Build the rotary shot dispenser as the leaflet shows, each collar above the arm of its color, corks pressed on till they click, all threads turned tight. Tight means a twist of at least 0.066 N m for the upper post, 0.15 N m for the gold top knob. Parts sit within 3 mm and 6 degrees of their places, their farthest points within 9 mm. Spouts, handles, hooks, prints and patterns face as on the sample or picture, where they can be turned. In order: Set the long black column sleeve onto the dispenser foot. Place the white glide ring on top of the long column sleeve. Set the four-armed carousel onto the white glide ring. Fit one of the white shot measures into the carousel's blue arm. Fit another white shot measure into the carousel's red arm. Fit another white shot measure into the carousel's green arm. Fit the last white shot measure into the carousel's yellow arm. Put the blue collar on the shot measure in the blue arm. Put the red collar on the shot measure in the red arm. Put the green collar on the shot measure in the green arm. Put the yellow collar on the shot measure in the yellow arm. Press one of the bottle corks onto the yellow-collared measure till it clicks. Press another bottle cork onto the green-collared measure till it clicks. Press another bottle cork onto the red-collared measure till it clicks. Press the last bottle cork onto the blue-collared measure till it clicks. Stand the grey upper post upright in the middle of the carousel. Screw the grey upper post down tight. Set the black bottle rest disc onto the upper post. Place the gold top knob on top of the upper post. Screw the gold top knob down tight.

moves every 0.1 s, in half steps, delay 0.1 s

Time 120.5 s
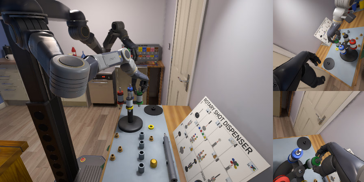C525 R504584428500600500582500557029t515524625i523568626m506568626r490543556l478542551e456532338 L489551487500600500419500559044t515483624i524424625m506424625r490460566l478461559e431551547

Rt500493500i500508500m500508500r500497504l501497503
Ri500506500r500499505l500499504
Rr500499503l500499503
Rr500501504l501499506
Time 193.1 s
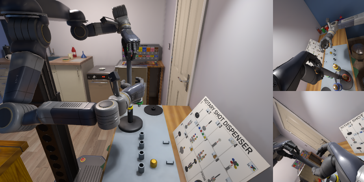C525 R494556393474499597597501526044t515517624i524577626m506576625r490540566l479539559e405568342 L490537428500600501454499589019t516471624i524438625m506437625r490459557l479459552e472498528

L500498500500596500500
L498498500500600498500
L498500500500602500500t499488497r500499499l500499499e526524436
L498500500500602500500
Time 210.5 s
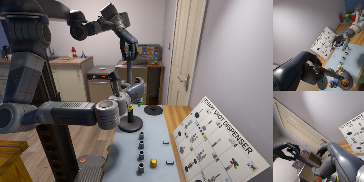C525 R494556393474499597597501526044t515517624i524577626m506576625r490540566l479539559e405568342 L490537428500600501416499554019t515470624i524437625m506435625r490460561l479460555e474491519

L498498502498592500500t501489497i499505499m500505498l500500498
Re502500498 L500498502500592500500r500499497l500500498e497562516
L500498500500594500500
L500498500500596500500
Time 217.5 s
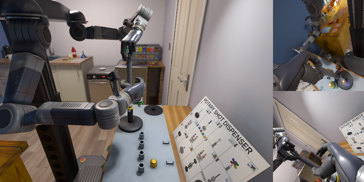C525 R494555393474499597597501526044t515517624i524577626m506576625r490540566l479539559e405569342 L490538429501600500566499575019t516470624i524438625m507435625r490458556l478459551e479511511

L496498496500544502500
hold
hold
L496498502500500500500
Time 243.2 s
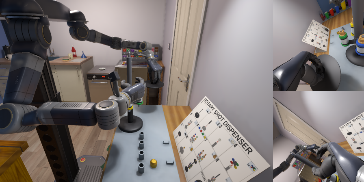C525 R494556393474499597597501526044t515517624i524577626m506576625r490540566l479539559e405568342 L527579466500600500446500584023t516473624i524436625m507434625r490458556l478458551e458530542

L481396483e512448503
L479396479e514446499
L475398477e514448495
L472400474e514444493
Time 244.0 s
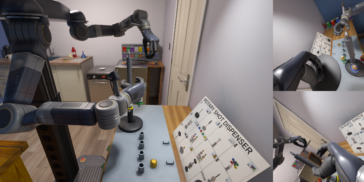C525 R494555393474499597597501526044t515517624i524577626m506576625r490540566l479539559e405568342 L517536455500600500446500584023t516473624i524436625m507434625r490457555l478458551e463505541

L451418453e514444471
L445428445e514450469
L436440439e514452465
L430458434e514458463
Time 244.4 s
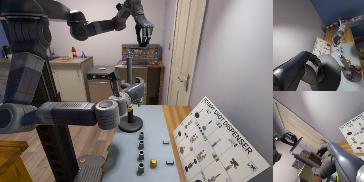C525 R494556393474498597597501526044t515517624i524577626m506576625r490540566l479539559e405568342 L506519443500600500446500584023t516473624i524436625m507434625r490457555l478458551e465494536

L430476432e521476455
L441498443e526504458
L456516458
L475522479498500502500
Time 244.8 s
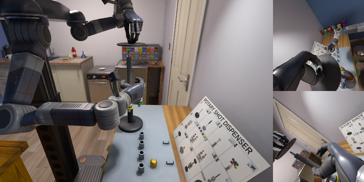C525 R494556392474498597597501526044t515517624i524577626m506576625r490540566l479539559e405569342 L492516430500600501446500584023t516473624i524436625m507434625r490457555l478458551e470488527

L490520497
L496512504
hold
hold
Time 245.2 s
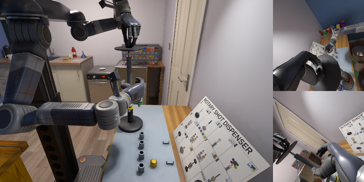C525 R494556393474499597597501526044t515517624i524577626m506576625r490540566l479539559e405569342 L491520428499600500446500584023t516473624i524436625m507434625r490457555l478458551e471490526

hold
L496504500
L496512502
L496516502
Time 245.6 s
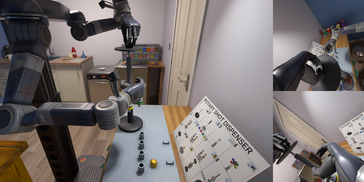C525 R494556392474498597597501526044t515517624i524577626m506576625r490540566l479539559e405569342 L490521428499600500446500584023t516473624i524436625m507434625r490457555l478458551e471490526

L496518504
L496518502
L498516502
hold
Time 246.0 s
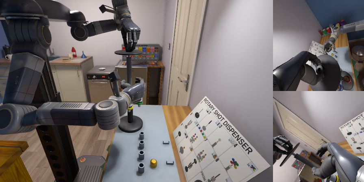C525 R494556393474499597597501526044t515517624i524577626m506576625r490540566l479539559e405569342 L490525428499600500446500584023t516473624i524436625m507434625r490457555l478458551e471493526

L496502502
hold
hold
hold
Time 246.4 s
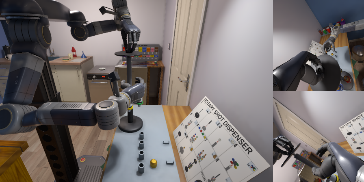C525 R494556392474498597597501526044t515517624i524577626m506576625r490540566l479539559e405569342 L490526428499600500446500584023t516473624i524436625m507434625r490457555l478458551e471494527

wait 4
L496506502
L496514502
L498516504e498502504
L498514504
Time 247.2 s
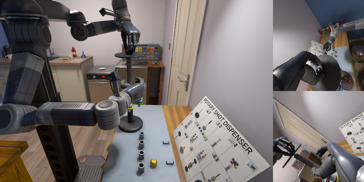C525 R494556392474499597597501526044t515517624i524577626m506576625r490540566l479539559e405569342 L490528428499600500446500584023t516473624i524436625m507434625r490457555l478458551e471495527

L496508502
hold
hold
R498500502498500498500
R502512502492502496500
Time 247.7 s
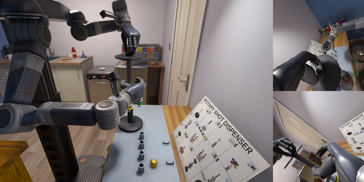C525 R494556393474499597597501526044t515517624i524577626m506576625r490540566l479539559e405568342 L490530428499600500446500584023t516473624i524436625m507434625r490457555l478458551e471495528

R510530499483502491500
R518552497473500483500
R524572495461498476500e527484480
R529588488448496471500e531478474
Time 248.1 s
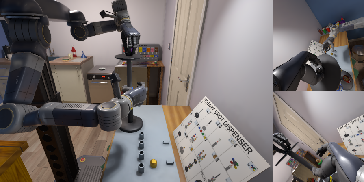C525 R497563392475512596597498526044t515517624i524577626m506576625r490540566l479539559e407568341 L490530428499600500446500584023t516473624i524436625m507434625r490457555l478458551e471495528

R533600476440492465500e537476476
R534606466434486460500e543474480
R536606456430478458500e545472481
R535600444428472458500
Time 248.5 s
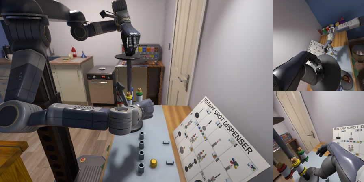C525 R504586386478557579592486536044t515517624i524577626m506576625r490540566l479539559e415563336 L490530428499600500446500584023t516473624i524436625m507434625r490457555l478458551e471495528

R534590436430468460500
R534574432434466464500
R532556434440464467500
R531540440448466473500
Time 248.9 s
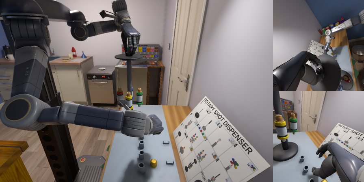C525 R513608371487593535576486564044t515517624i524577626m506576625r490540566l479539559e425557334 L490530428499600500446500584023t516473624i524436625m507434625r490457555l478458551e471495528

R525528452459472480500
R516516467471480488500
R507506484484490493500
R502500494
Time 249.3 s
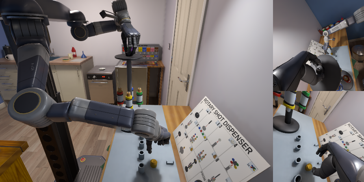C525 R520615358498600503558499581044t515517624i524577626m506576625r490540566l479539559e432553333 L490530428499600500446500584023t516473624i524436625m507434625r490457555l478458551e471495528

R498498500
hold
hold
R496496502i500499499 L498500502t501485496i499507498m499507498
L498498502t500496499i500502499m500502499
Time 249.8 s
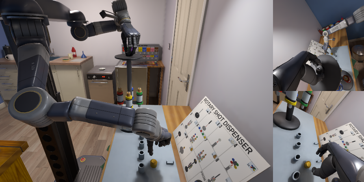C525 R520616357500600500558500582044t515517624i524577626m506576625r490540566l479539559e432552333 L490530428499600500446500584023t516473624i524436625m507434625r490457555l478458551e471495528

R498512502 L498484502t500501500i500499500m500499500
R498532502 L498468506500498498500t500502500i500498500m501498500
R496550502 L497458522500494498500t500503500i500497500m500497500
R496558502 L497458546500490500500t500505500i500493500m500495500r500501501l500500501
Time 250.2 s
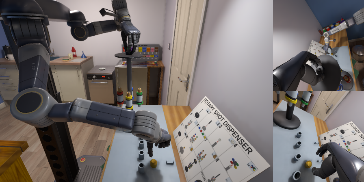C525 R520619357499600500558500582044t515517624i524576625m506576625r490540566l479539559e432554334 L490527428500600500445500584026t516474624i524435625m507433625r490457555l478458551e471493527

R498548502500500498500 L494464572500486500500t500508500i500490500m500492500r500502504l500502504e463488552
R498534504 L493472595500480500500m500493500l500501503e457510563
R496516504 L496480604500478500500r500502506l501502505e457532563
L496486604500478502500r500500504l501500503
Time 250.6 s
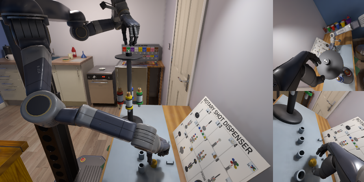C525 R520630357500600500558500582044t515517624i524576625m506576625r490540566l479539559e434557338 L490519443500600500436500577041t516481624i524425625m507425625r490459559l478460554e464492538

R498498500 L496488604502480502500r500500503l500500503
L496488602502482500500i499500500r500500502l500500502
L496486600502482500500t499500500r500500502e435522552
R498498500 L496484600500484500500r500500502e430518546
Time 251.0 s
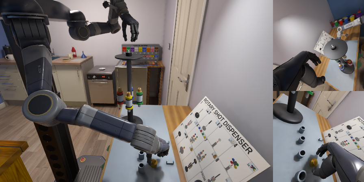C525 R520631358500600500558500582044t515517624i524576625m506576625r490540566l479539559e434557338 L489516465500600500425500566044t516483624i524424625m507424625r490459563l478460557e451499551

L497482594500490500500r500500502l501500501e430510540
L497482582502494500500e442504529
L497486560502496500500e463504516
L498490536r500501501l500501501
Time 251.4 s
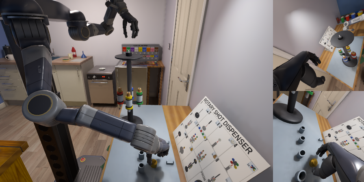C525 R520630358500600500558500582044t515517624i524576625m506576625r490540566l479539559e434557338 L489513486500600500420500559044t515483624i523424625m507424625r490459565l479460559e436501560

L497494516
hold
L498498498
hold
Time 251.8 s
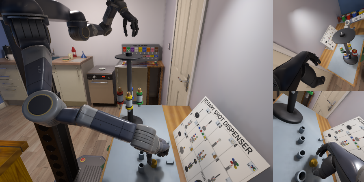C525 R520631358500600500558500582044t515517624i524576625m506576625r490540566l479539559e434557338 L489511491500600500419500559044t515483624i523424625m507424625r490460566l478461560e432503562

hold
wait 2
R498498498 L498500498
hold
hold
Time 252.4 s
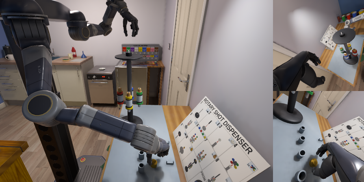C525 R520630358500600500558500582044t515517624i524576625m506576625r490540566l479539559e434557338 L489511491500600500419500559044t515483624i523424625m507424625r490460566l478461560e433502562

hold
R498514500
R498530500
R498534502500498500500
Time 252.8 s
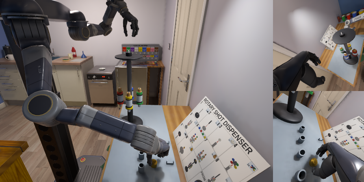C525 R520632357500600500558500582044t515517624i524576625m506576625r490540566l479539559e435557339 L489511491500600500419500559044t515483624i523424625m507424625r490460566l478461560e433502562

R498528500
R498516500
hold
hold
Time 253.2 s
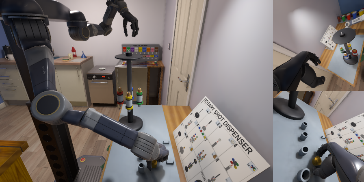C525 R520638357500600500557500582044t515517624i524576625m506576625r490540566l479539559e437559342 L489511491500600500419500559044t515483624i523424625m507424625r490460566l478461560e433502562

hold
Rt500505500i500496500m500495500
hold
Rt500505500
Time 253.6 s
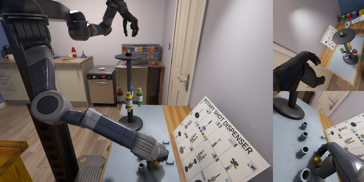C525 R520638357500600500557500582042t515518624i524575625m506575625r490540566l479539559e437559342 L489511491500600500419500559044t515483624i523424625m507424625r490460566l478461560e433502562

Rt500504500i500496500m500495500
Rt500504500
Rt500504500i500496500m500495500
Rt500504500i500497500m500495500
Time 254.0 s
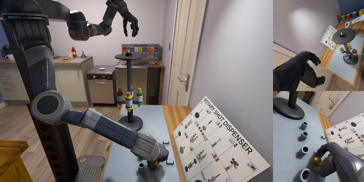C525 R520638357500600500557500582031t515524624i524570625m506569625r490540566l479539559e437559342 L489511491500600500419500559044t515483624i523424625m507424625r490460566l478461560e433502562

Rt500505500i500496500m500495500
Rt500499500m500501500
Ri500496501
Rt500502499i500501500m500499499
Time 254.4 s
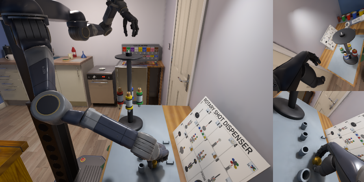C525 R520638357500600500557500582026t515525625i524566625m506566626r490540566l479539559e437559342 L489511491500600500419500559044t515483624i523424625m507424625r490460566l478461560e433502562

Rt501512497i500498499m500494498r500500499l500500499
Rt501519495i499495497m500491497r500500497l500500497
Rt500512498i499496499m500493498l501500497
R496488500t500512498i499495499m500492498r500500497
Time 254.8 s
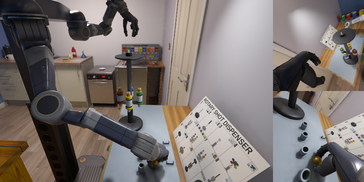C525 R520638357500600500557500582023t516528624i524566625m506566625r490540565l479539558e437559342 L489511491500600500419500559044t515483624i523424625m507424625r490460566l478461560e433502562

R496472500t500514497i499494499m500490497r500500497l501501497
R498446502t500516495i499493498e489484477
R496418506500496500500r500500497e484476467
R492400508500492500500t500517495m499490496r500500497l500500498e486472465
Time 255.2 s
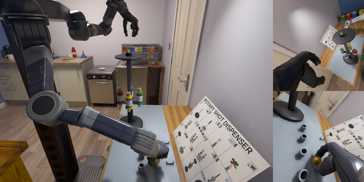C525 R520632358500600500557500582023t516528624i523565625m506566626r490540561l479540555e435557339 L489511491500600500419500559044t515483624i523424625m507424625r490460566l478461560e433502562

R491394515500490500500t501518495i499493498m499489496l500500498e490470467
R491392519500488500500t501520494i499492498m499488495r500501497e496466470 L496498500
R489392523500486500500t501522493i499491498m500487495l500501499e505462474
R485392525500484502500i499491497l500501499e509460477
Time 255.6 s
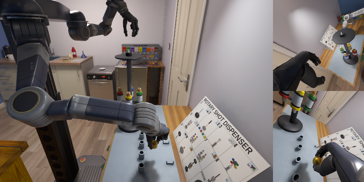C525 R518609360501600500551500586022t516528624i523565625m506566625r490540558l479540553e432551331 L489511490500600500419500559044t515483624i523424625m507424625r490460566l478461560e433502562

R484394529500482502500r499501499e515460481
R484396533502480500500e519458483
R484398537502478500500r499501499l500501499e523456487
R482398539500476500500e530456492
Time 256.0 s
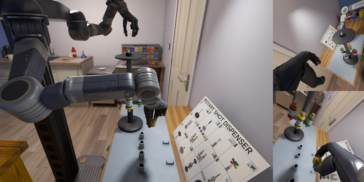C525 R515586367500600500539500592022t516528624i524564625m506566625r490542557l479541552e433542326 L489511491500600500419500559044t515483624i523424625m507424625r490460566l478461560e433502562

R480400543500474500500e532456496
R479402547500474502500e536454500
R477404551500474502500e538452504
R475406554502472500500e541452508
